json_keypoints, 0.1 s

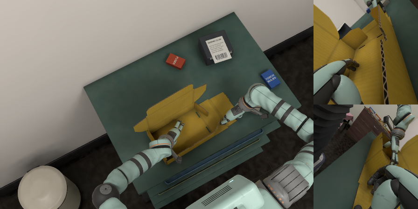R 384 -338 787, 1 6 -100, 22 97 6, 29, tips 13 10 93, 13 66 91, 5 37 62. L 456 -106 778, 2 -2 -100, -51 86 -2, 81, tips 13 32 89, 18 -110 90, 3 -111 91. Base. Camera 37 166 2469, 33 -16 -93, -56 -82 -5
{"right": {"points": [383.3, -344.3, 906.6, 379.0, -361.2, 785.4, 389.9, -313.9, 788.2], "thumb": [12.7, 10.2, 92.8], "index": [13.4, 66.2, 91.2], "middle": [5.1, 36.6, 61.7]}, "left": {"points": [454.2, -103.6, 897.5, 430.3, -62.5, 776.4, 482.0, -148.8, 778.7], "thumb": [12.8, 31.5, 88.8], "index": [17.7, -109.9, 89.6], "middle": [3.3, -110.6, 90.6]}, "base": [0.0, 0.0, 0.000]}

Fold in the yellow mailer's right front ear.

{"right": {"points": [410.2, -320.7, 906.2, 405.8, -339.1, 785.1, 417.1, -290.2, 787.7], "thumb": [12.7, 9.4, 91.2], "index": [13.1, 68.8, 91.4], "middle": [5.0, 36.6, 62.7]}, "left": {"points": [454.7, -103.5, 885.5, 428.5, -60.0, 765.7, 480.4, -146.2, 765.3], "thumb": [13.9, 26.7, 93.4], "index": [17.6, -109.9, 89.5], "middle": [3.4, -89.9, 99.4]}, "base": [-0.1, 0.1, 0.000]}
